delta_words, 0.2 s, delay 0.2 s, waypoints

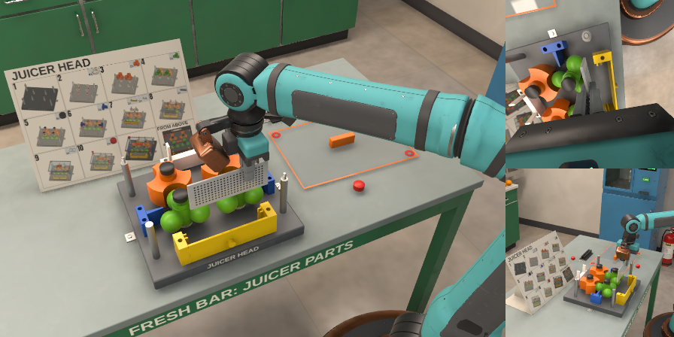R -20 712 749, 0 100 1, 42 0 -91, 3. Base. Camera 884, -1 68 73, 100 1 0

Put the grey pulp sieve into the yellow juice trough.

R left 13 down 28 near 38 tipaway 0 close 3 B500500500
